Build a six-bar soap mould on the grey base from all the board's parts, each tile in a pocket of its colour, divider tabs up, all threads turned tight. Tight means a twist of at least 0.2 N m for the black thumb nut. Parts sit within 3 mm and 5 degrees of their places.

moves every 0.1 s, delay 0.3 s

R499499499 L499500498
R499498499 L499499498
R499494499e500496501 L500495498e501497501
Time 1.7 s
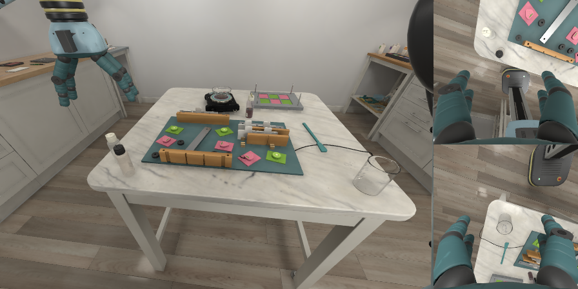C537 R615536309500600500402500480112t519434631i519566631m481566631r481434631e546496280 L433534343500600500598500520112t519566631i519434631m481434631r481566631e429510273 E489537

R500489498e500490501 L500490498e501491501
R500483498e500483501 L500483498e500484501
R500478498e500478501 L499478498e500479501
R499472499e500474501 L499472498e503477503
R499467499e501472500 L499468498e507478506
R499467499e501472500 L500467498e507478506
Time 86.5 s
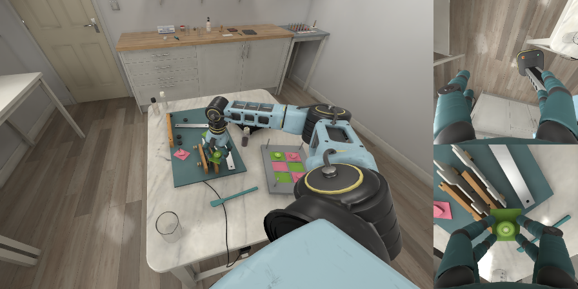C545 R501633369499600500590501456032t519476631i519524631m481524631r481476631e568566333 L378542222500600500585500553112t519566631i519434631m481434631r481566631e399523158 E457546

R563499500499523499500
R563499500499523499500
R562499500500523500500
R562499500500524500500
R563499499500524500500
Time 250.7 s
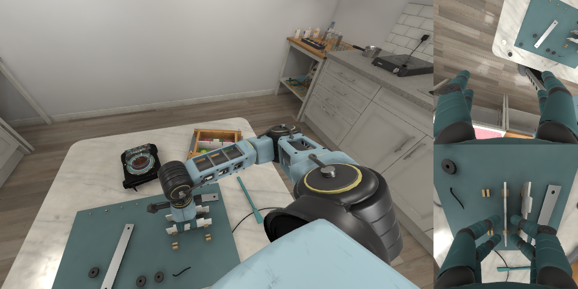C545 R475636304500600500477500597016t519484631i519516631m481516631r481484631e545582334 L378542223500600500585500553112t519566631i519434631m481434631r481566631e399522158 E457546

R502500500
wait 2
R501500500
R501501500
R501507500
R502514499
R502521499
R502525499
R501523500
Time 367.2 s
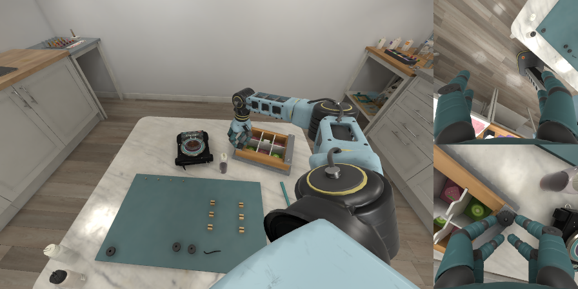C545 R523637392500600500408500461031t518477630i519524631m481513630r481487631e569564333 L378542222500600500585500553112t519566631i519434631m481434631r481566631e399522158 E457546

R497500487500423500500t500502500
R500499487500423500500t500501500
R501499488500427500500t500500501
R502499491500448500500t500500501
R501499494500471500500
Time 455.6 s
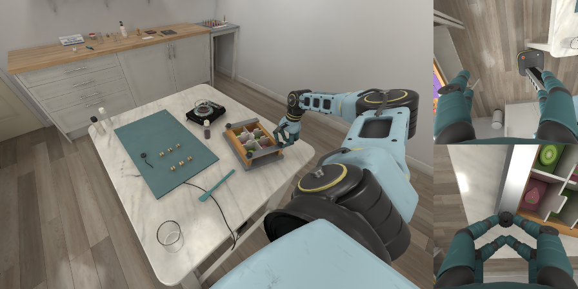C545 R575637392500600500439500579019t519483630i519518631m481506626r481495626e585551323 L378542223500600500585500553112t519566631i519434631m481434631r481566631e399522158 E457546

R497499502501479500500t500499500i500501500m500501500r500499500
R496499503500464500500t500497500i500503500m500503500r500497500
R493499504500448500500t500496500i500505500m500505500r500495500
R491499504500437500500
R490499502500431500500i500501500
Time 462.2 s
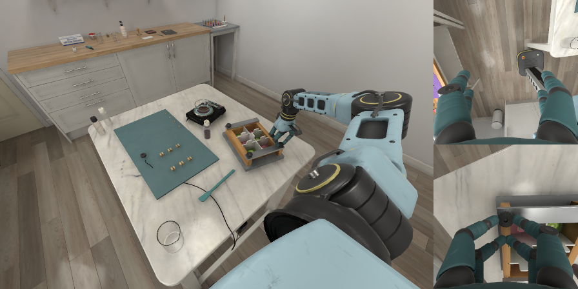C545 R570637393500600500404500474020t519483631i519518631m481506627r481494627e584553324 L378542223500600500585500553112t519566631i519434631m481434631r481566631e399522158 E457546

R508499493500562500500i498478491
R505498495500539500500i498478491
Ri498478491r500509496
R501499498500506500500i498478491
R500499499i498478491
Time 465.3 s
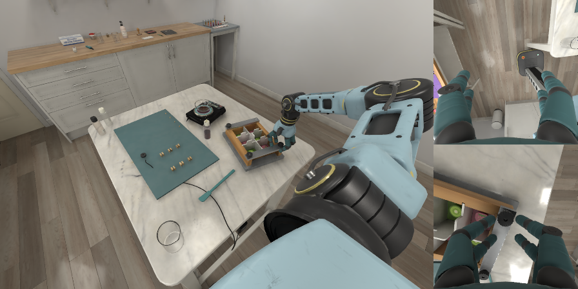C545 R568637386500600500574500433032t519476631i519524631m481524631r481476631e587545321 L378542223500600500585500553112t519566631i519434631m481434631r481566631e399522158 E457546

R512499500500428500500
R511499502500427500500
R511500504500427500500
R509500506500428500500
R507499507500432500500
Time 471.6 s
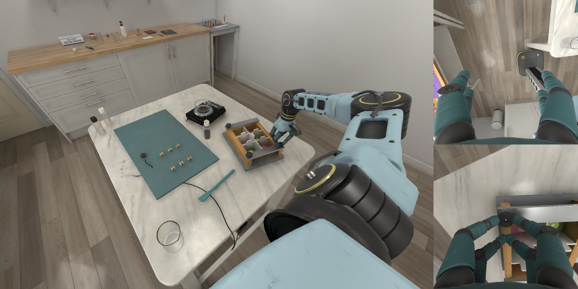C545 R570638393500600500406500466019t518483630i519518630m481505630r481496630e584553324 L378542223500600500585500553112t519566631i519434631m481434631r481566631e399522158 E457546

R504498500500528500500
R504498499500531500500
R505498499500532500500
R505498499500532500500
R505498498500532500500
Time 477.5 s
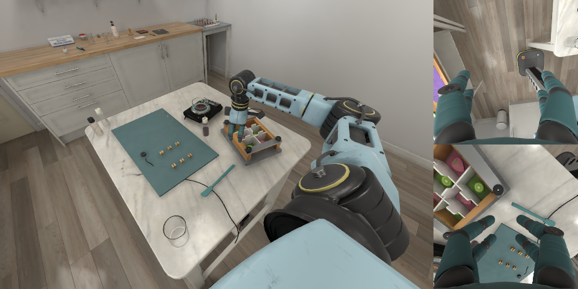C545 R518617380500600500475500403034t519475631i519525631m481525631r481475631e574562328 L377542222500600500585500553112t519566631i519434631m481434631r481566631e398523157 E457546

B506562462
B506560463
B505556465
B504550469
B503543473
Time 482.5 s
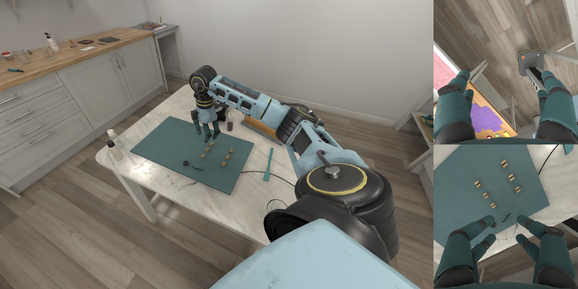C545 R486611375500600499558499419036t519474631i519526631m481526631r481474631e551571337 L378542222500600500585500553112t519566631i519434631m481434631r481566631e399522158 E457546

R463549492500470501500
R473556494500477501500
R483558496501485501500
R491555498501492501500
R497545499
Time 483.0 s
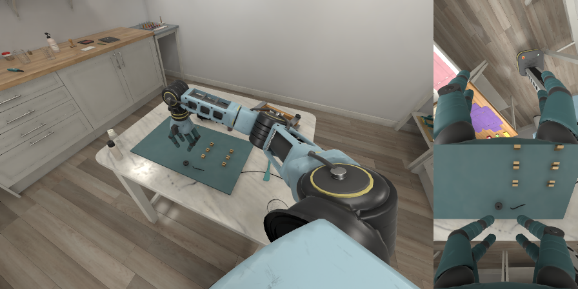C545 R465623371501600499592499462036t519474631i519526631m481526631r481474631e533575337 L378542222500600500585500553112t519566631i519434631m481434631r481566631e400522158 E457546

R501533499501499501500
R502519499
R502509499
hold
hold
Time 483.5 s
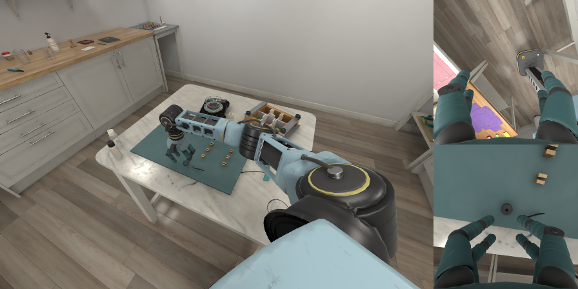C545 R460643371501600500597499475036t519474631i519526631m481526631r481474631e527581334 L378542222500600500585500553112t519566631i519434631m481434631r481566631e400523158 E457546

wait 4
R502499500
hold
hold
hold
R502505500
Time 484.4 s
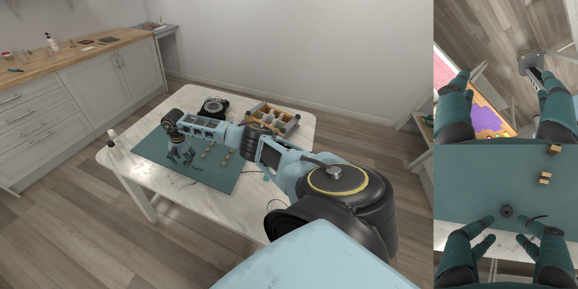C545 R461646371500600500597500475036t519474631i519526631m481526631r481474631e527582333 L378542222500600500585500553112t519566631i519434631m481434631r481566631e400522158 E457546

R503511500
R503517500
R503520501500501500500
R502518500
R501515500
R501509499
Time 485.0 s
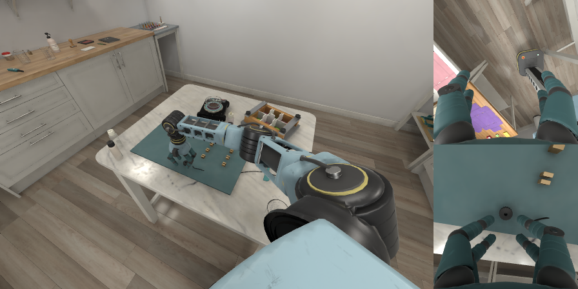C545 R461649371500600500597500475036t519474631i519526631m481526631r481474631e527582333 L378542222500600500585500553112t519566631i519434631m481434631r481566631e400522158 E457546

hold
hold
hold
hold
Rt500511500i500489500m500489500r500510500
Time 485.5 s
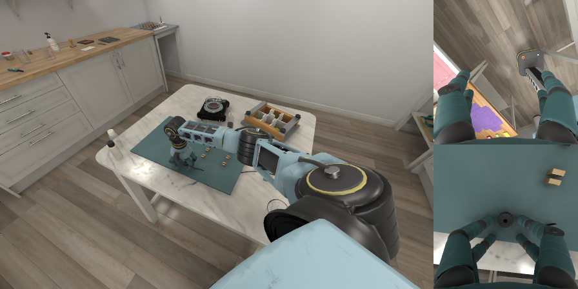C545 R461654371500600500597500474036t519474631i519526631m481526631r481474631e525584332 L378542222500600500585500553112t519566631i519434631m481434631r481566631e400522158 E457546

Rt500505499i500491498m500491498r500509498
Rt500502500i500497500m500497500r500504500
Rt500499500m500496500r500505500
Rt500498501r500503501
hold
Rt500507498i500488496m500490496r500510496
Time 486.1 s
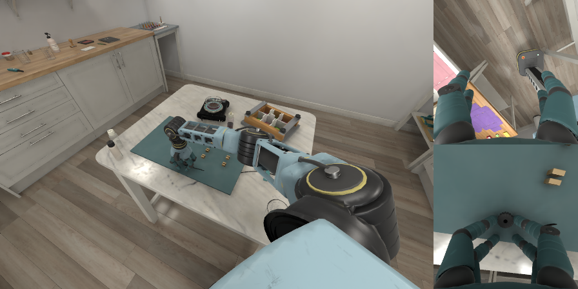C545 R461655371500600500597500474024t519479630i519519630m481518630r481482630e525584332 L378542222500600500585500553112t519566631i519434631m481434631r481566631e400522158 E457546

Rt500518493i500474489m500477489r500523488
Rt500502501i500500501m500501501r500499501
Rt500507498i500489496m500495498r500506498
Rt500516493i500475488m500484491r500517491
Rt500523489i500466480m500474483r500527482
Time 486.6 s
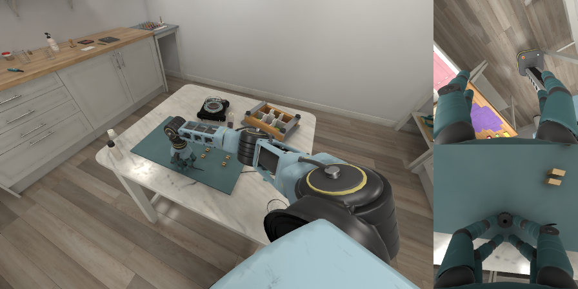C545 R461654371500600500597500474020t519481630i519517630m481508627r481493628e525584332 L378542222500600500585500553112t519566631i519434631m481434631r481566631e400522158 E457546

Rt500520491i500468482m500478486r500523485
Ri500467482m500478487
hold
Rr500522486
hold
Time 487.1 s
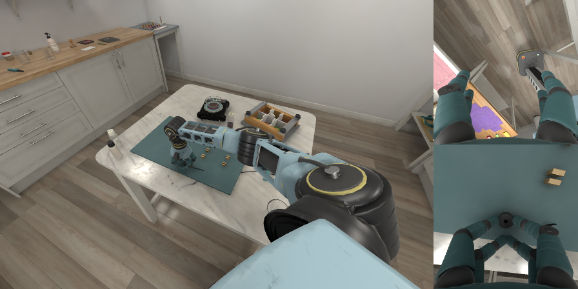C545 R461654371500600500597500474019t519483630i519517630m481505627r481495627e525584332 L378542222500600500585500553112t519566631i519434631m481434631r481566631e400522158 E457546

hold
R501489499i500468483m500479487
R502477499
R503460500
R506448501500501500500t500519493r500521487
R512440503500502500500
R520438505499504500500
R531442508499507500500t500519492i500470484m500480488
R541449511499509500500t500518492i500472485m500481489r500520488
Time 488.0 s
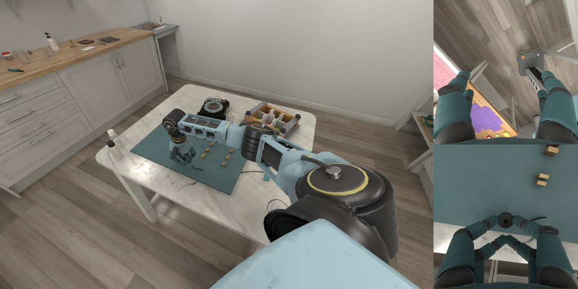C545 R462644371500600501596500474019t519483630i519517630m481505627r481495627e529581334 L378542222500600500585500553112t519566631i519434631m481434631r481566631e400522158 E457546

R551462514499511500500i500472486m500482490r500519489
R559475517500513499500t500517493i500473486r500518489
R564487518500514499500e545492496
R565493518499514499500
R562495517499514500500
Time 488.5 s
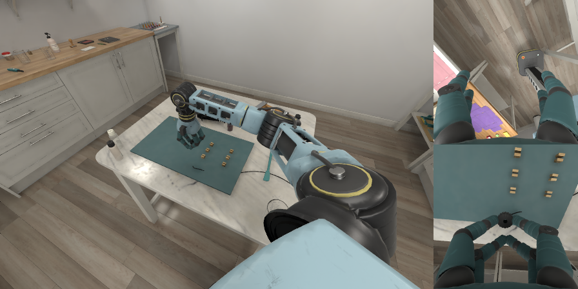C545 R474622375499600500593501464019t519482630i519517630m481506627r481495627e542573338 L378542222500600500585500553112t519566631i519434631m481434631r481566631e400523158 E457546

R556496515500512500500
R543495512500510500500i500473487m500483491r500518490
R530494508500507499500
R517495504
Rt499516494i500474487r500517490
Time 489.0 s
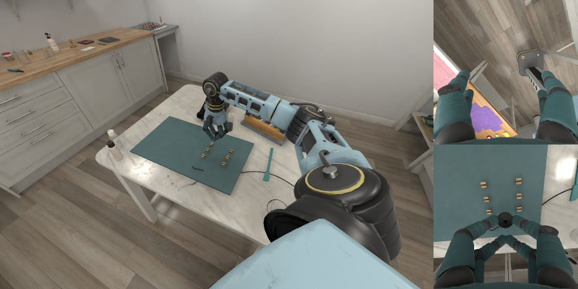C545 R499618382500600500585500447019t519482630i519517630m481506627r481495628e560569335 L378542222500600500585500553112t519566631i519434631m481434631r481566631e399523158 E457546

R503498500m500484490
Rt500515494i500475488m500484491
Rr500516491
hold
B497499502
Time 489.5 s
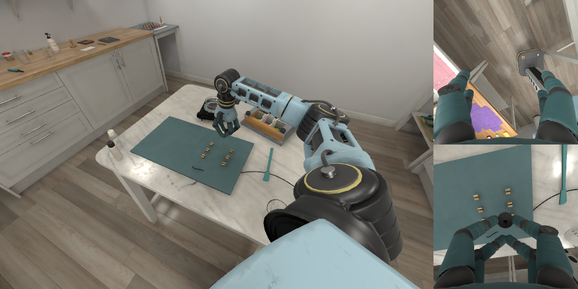C545 R507617385500600500581500442019t518482630i519517630m481506628r481495628e564567334 L378542223500600500585500553112t519566631i519434631m481434631r481566631e399523158 E457546

B490496506
B479491513
B469486520
B459481526
B451478530
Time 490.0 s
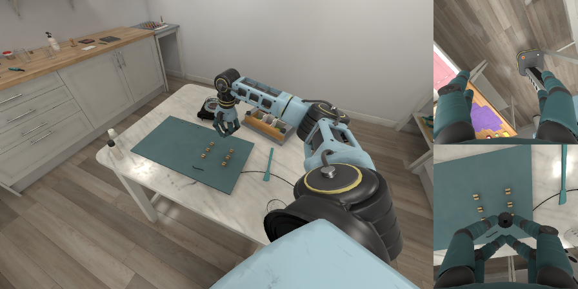C545 R508617384501600500581499442019t519482630i519517630m481506628r481495628e566567333 L378542222500600500585500553112t519566631i519434631m481434631r481566631e400523157 E457546

B446476533
B443474536
B442473537
B443473536
R501500500 B445474534
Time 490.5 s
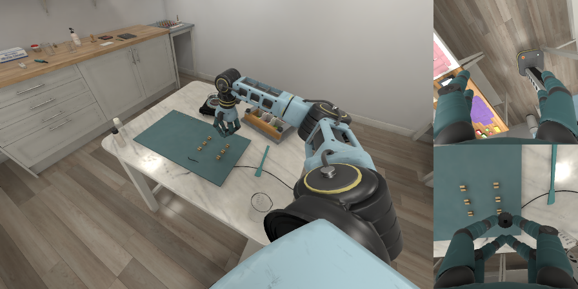C545 R507616384500600500581500442019t519482630i519517630m481506628r481495628e565567334 L378542222500600500585500553112t519566631i519434631m481434631r481566631e399523158 E457546

B450477532
B457480528
B465484522
B475489516
B486494509
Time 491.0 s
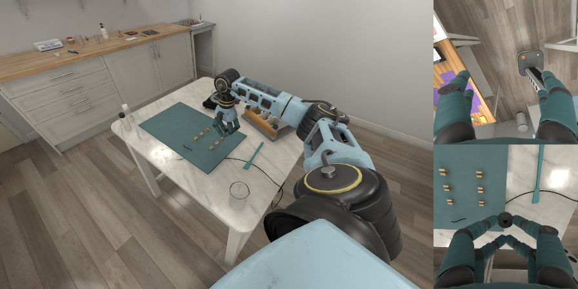C545 R507617385500600500581500442019t519482630i519517630m481506628r481495628e563567335 L378542223500600500585500553112t519566631i519434631m481434631r481566631e398523158 E457546

R497500501500500500500
B498496502
R498500500 B497489505
B494482509
B492476512
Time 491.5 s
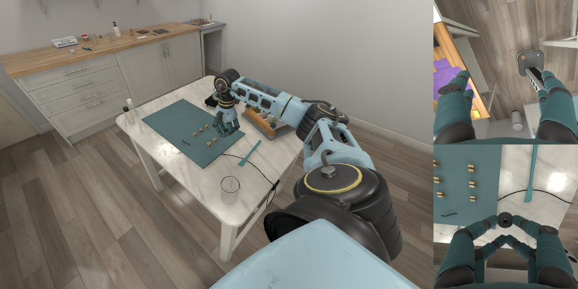C545 R506617385500600500581500442019t519482630i519517630m481506628r481495628e563567335 L378542223499600500585500553112t519566631i519434631m481434631r481566631e398523159 E457546

B490469515
B488463518
B486458520
B485454523
B484449525
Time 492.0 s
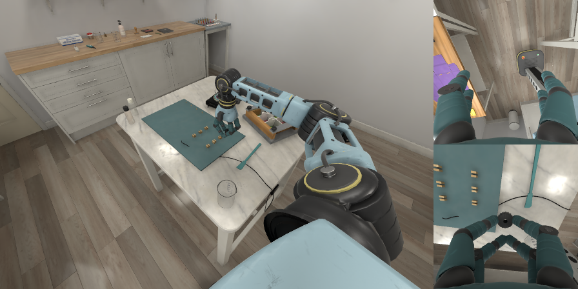C545 R508616385500600500581500442019t519482630i519517630m481506628r481495628e566567335 L378542222500600500585500553112t519566631i519434631m481434631r481566631e400523158 E457546

B483445527
B482442529
B481439530
B480436531
B479434532
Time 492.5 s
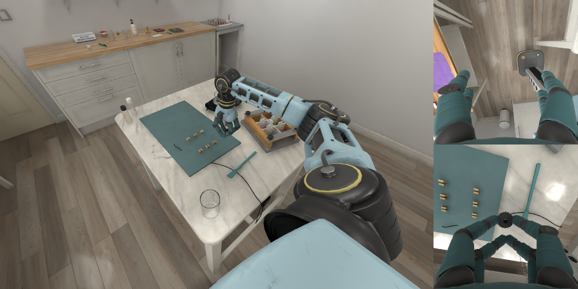C545 R507617385500600500581500442019t519482630i519517630m481506628r481495628e565567334 L378542222500600500585500553112t519566631i519434631m481434631r481566631e400523158 E457546

B479433533
B479433533
B480433533
B480434532
B480436531
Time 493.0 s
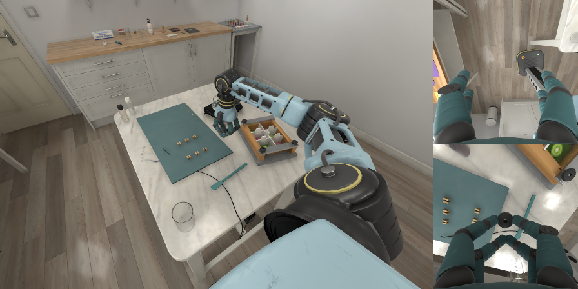C545 R507617385500600500581500442019t519482630i519517630m481506628r481495628e565567334 L378542223500600500585500553112t519566631i519434631m481434631r481566631e399523158 E457546

B480438530
B482441529
B483444528
B484448526
B485453523
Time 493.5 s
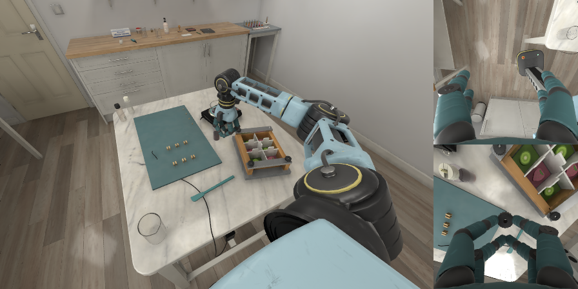C545 R507617385500600500581500442019t519482630i519517630m481506628r481495628e564567334 L378542223500600500585500553112t519566631i519434631m481434631r481566631e399522158 E457546

B486458521
B488463518
Rt500514495i501474487m500485491 B490469515
B492475512
B493481510
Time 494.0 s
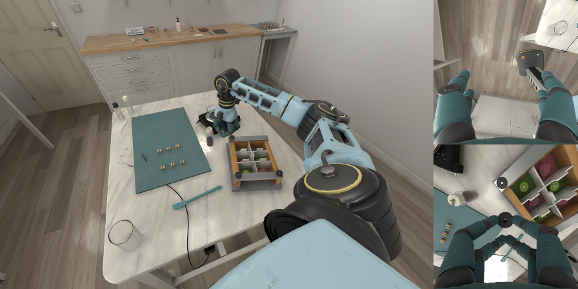C545 R507617384500600500581500442019t519482630i519517630m481506628r481495628e564567334 L378542223500600500585500553112t519566631i519434631m481434631r481566631e398522158 E457546

B496488507
B498494503
Ri501475488m500485492
hold
hold
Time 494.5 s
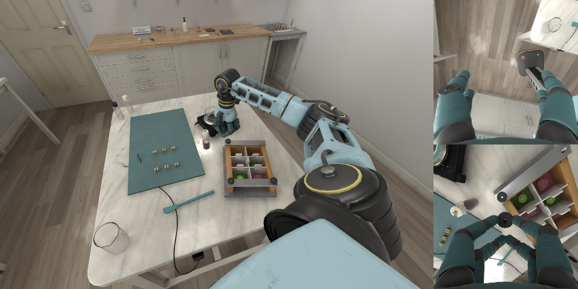C545 R507617384500600500581500442019t519482630i519517630m481506628r481495628e564567334 L378542222500600500585500553112t519566631i519434631m481434631r481566631e398523157 E457546

hold
hold
R504492500500497500500
R507485501500491500500
R517483502500479500500i501475488m500486492r500515491
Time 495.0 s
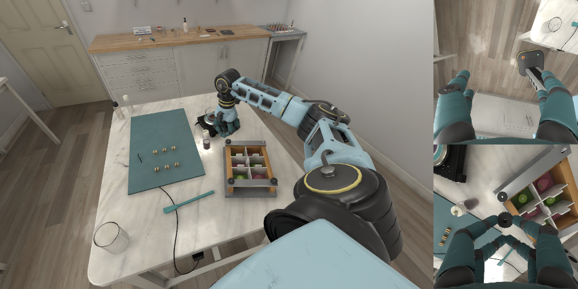C545 R507617385500600500581500442019t519482630i519517630m481506628r481495628e565567334 L378542222500600500585500553112t519566631i519434631m481434631r481566631e399523158 E457546

R527487504500466500500i501475488
R535492506500457500500i501475488
R539496507500452501500i501475488
R540497507500451501500
R540498507500450500500
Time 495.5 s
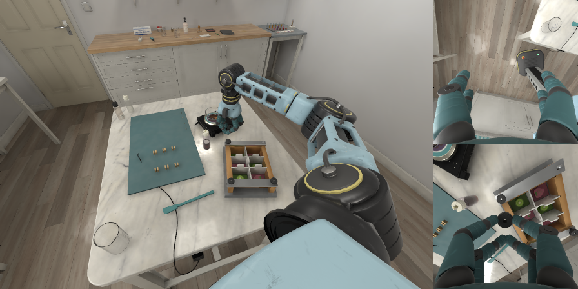C545 R512612385500600500591500459019t519482630i519517630m481506628r481495628e568564333 L378542222500600500585500553112t519566631i519434631m481434631r481566631e399523158 E457546

R539498507500450500500
R540499507500450499500
R539501507500450500500
R540503507500450500500
R540506507501450500500i501475488
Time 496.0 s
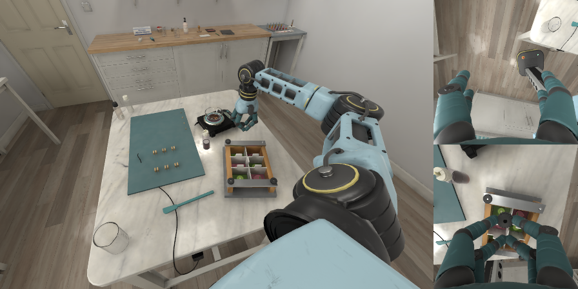C545 R527611389500600500596500527019t519482630i519517630m481506628r481495628e576558329 L378542223500600500585500553112t519566631i519434631m481434631r481566631e399523158 E457546

R540510507501450500500i501475488
R540517507500450500500i501475488
R538526507500452500500i501475488
R531537506500460500500i501475487
R523544504501470500500i501475487
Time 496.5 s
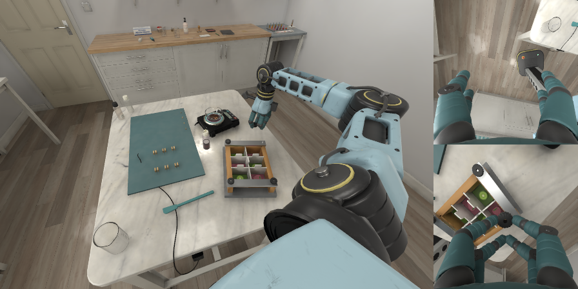C545 R544613392500600500555500584019t519482630i519517630m481506628r481495628e582553326 L378542223500600500585500553112t519566631i519434631m481434631r481566631e399523158 E457546

R514541501501482499500i501475488
R507531500501491499500i501475488m500485492
R502518499i501475488
Ri501475488
Ri501475488
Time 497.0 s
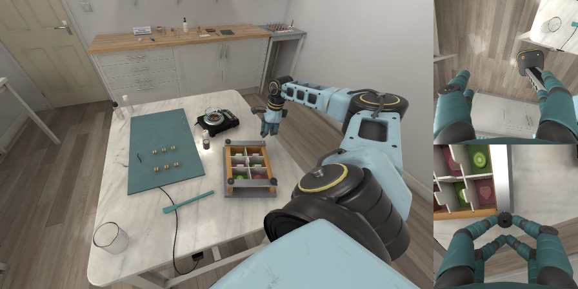C545 R556628395500600500505501600019t519481630i519517630m481506628r481495628e582554325 L378542223500600500585500553112t519566631i519434631m481434631r481566631e399523158 E457546

R500500498i501475488
Ri501475488
Ri502475488
Ri502475488
Rt499514495i502475488
R499499498i502475488
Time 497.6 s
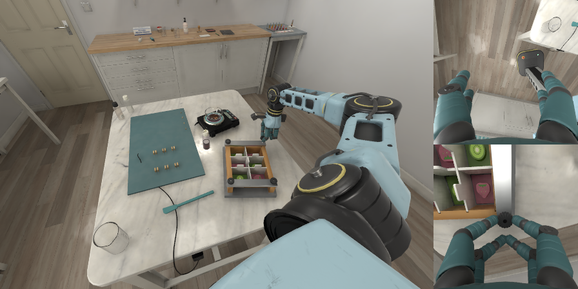C545 R556633395500600500502500600019t519481630i519517630m481506628r481495628e581556326 L378542223500600500585500553112t519566631i519434631m481434631r481566631e399523158 E457546

Ri502475488
Ri502475488
Ri502475488
Ri501476488
Ri501476488m500486492
Ri501476488
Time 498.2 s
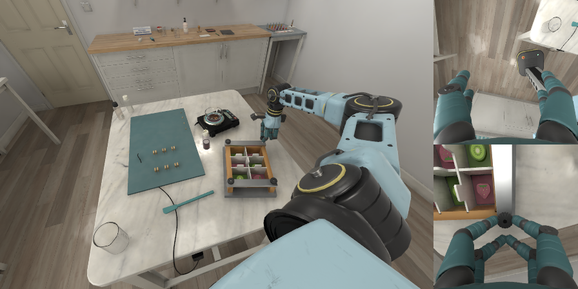C545 R556633395500600500502500600019t518481630i519517630m481506628r481495628e581556326 L378542223500600500585500553112t519566631i519434631m481434631r481566631e399523158 E457546

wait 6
R502501499
R503504498
R503505498
R501505498
R500505499
R500506499
hold
hold
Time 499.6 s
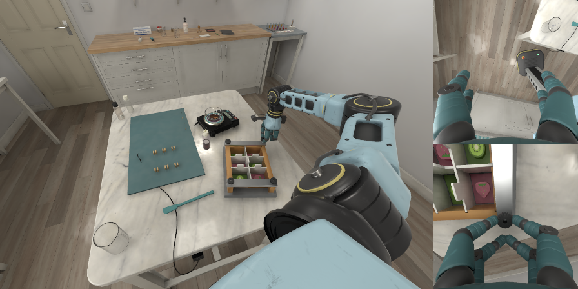C545 R556635395500600500502500600019t518481630i519517630m481506628r481495628e581556326 L378542223500600500585500553112t519566631i519434631m481434631r481566631e399523158 E457546

hold
hold
R500501499
R500503498500502501500
R500503497500514501500
R500502495500529500500
